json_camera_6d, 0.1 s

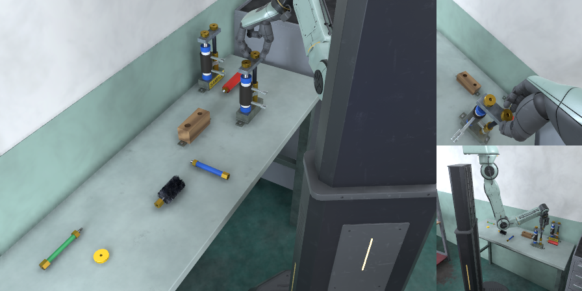R 114 -290 1429, 3 75 66, -91 -25 32, 31, tips 19 31 149, 31 80 150, 8 81 149, -13 49 79. Base. Camera 952, -3 -75 -66
{"arm": {"position": [0.114, -0.290, 1.429], "rotation": [-0.406, 0.615, -0.676, -0.913, -0.250, 0.321], "gripper": 0.031, "thumb": [0.019, 0.031, 0.149], "index": [0.031, 0.080, 0.150], "middle": [0.008, 0.081, 0.149], "ring": [-0.013, 0.049, 0.079]}, "base": [0.000, 0.000, 0.000]}

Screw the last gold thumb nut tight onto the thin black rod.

{"arm": {"position": [0.114, -0.290, 1.429], "rotation": [-0.051, 0.658, -0.751, -0.998, -0.007, 0.062], "gripper": 0.021, "thumb": [0.019, 0.037, 0.149], "index": [0.031, 0.075, 0.150], "middle": [0.008, 0.077, 0.149], "ring": [-0.013, 0.048, 0.079]}, "base": [0.000, 0.000, 0.000]}
